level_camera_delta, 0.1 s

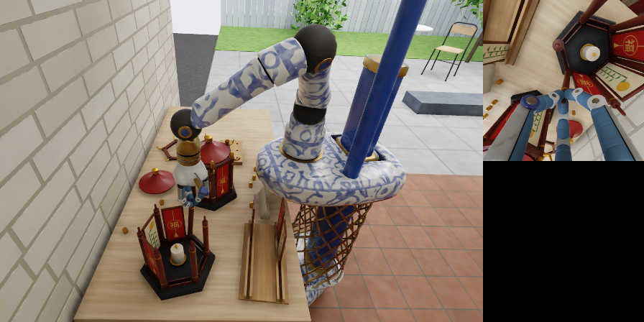R -117 572 565, -1 100 0, -100 -1 2, 2, tips 0 -7 146, 8 5 147, -9 5 146. Base. Camera 765, 3 60 80, 100 -4 0

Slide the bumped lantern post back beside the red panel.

R492499499500500500498t500508495i487493492m512494494 B500500500
